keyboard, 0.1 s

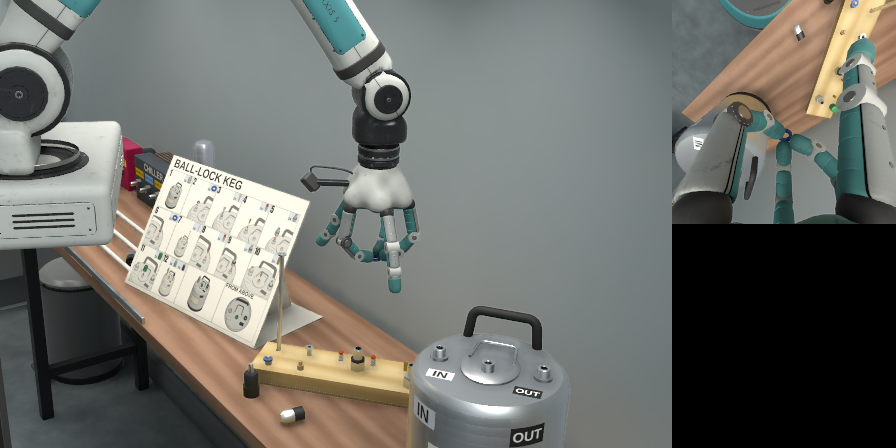R 68 540 1248, 0 100 0, 84 0 54, 11, tips 0 -12 133, 98 -32 141, 9 12 133, -8 11 133, -93 -31 143. Base. Camera 859, 1 36 93, 100 -2 0

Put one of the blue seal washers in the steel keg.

> d9 r5 s15 e4 x11
